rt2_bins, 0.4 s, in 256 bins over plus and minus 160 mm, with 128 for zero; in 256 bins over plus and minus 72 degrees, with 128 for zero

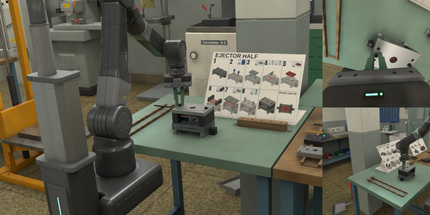R 459 -34 122, 0 0 -100, 45 -89 0, 12. Base. Camera -932 -913 652, 78 54 -31, 55 -83 -8

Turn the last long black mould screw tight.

0 128 128 128 128 128 123 193 128 128 128
